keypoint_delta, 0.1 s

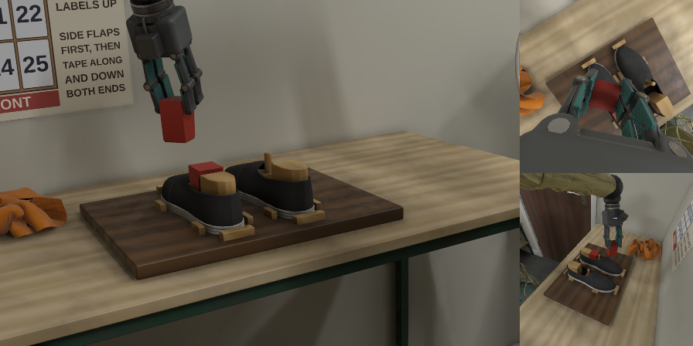R -143 189 1180, 12 93 33, 93 1 -37, 40. Camera 392, -1 26 96, 100 5 0

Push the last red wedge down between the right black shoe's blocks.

R565501488485501485469499523
